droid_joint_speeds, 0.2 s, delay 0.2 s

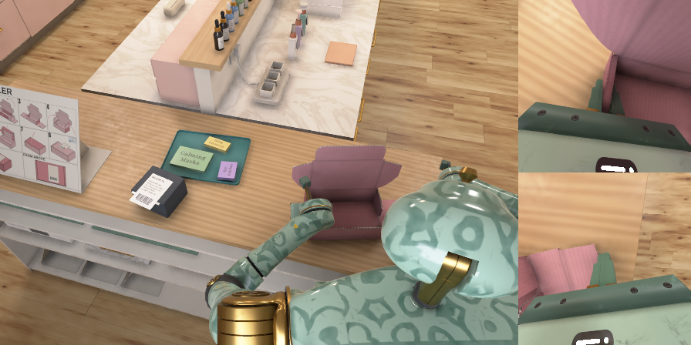R joints 68 50 -78 99 76 -82 77, 545 -269 17, 34 -1 -94, 0 -100 1, 0. L joints 38 17 -51 103 34 -101 83, 542 86 24, 63 0 -77, 0 -100 -1, 9. Torso joints 300. Base. Camera -141 220 1007, 64 1 -76, -1 -100 -2

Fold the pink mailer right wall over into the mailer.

[0.11, 0.03, 0.08, 0.12, 0.22, -0.09, 0.03, 1.00, 0.00, 0.00, 0.00, 0.00, 0.00, 0.00, 0.00, 1.00, -0.001, 0.000, 0.000, 0.00]
